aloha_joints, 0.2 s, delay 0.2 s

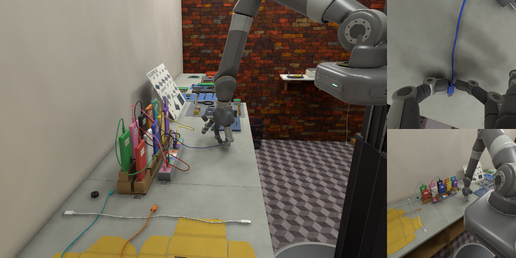R joints 43 59 9 110 -54 15 75, 452 -285 813, 2 -7 -100, 39 -92 7, 12, tips 0 -19 158, 30 124 157, 0 17 160, -30 125 157. Torso joints 909. Base. Camera 583 951 1338, 0 -94 -34, -100 1 -1
[0.745, 1.025, 0.156, 1.919, -0.941, 0.260, 1.300, 0.08, 0.000, -0.019, 0.158, 0.030, 0.124, 0.157, 0.000, 0.017, 0.160, -0.030, 0.125, 0.157, 0.909, 0.000, 0.000, 0.000]

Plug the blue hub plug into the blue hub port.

[0.738, 1.049, 0.141, 1.909, -0.938, 0.228, 1.314, 0.08, 0.000, -0.019, 0.158, 0.030, 0.124, 0.157, 0.000, 0.017, 0.160, -0.030, 0.124, 0.156, 0.909, 0.000, 0.000, 0.000]
